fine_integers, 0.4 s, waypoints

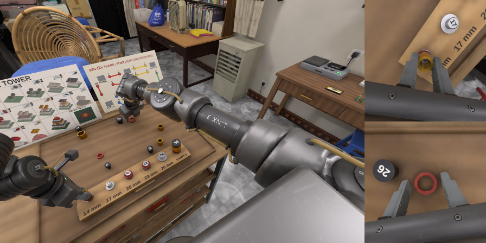R 776 -67 34, 38 14 -91, 34 -94 0, 50. L 431 167 81, 10 -19 -98, -87 -50 0, 23. Base. Camera 123 -38 593, 63 -33 -71, -46 -89 0
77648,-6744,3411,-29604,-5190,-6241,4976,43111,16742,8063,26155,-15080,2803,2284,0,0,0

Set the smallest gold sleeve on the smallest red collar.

77601,-6756,2363,-29603,-5192,-6256,4976,43067,16816,7458,26151,-15086,2809,0,-11,0,-1
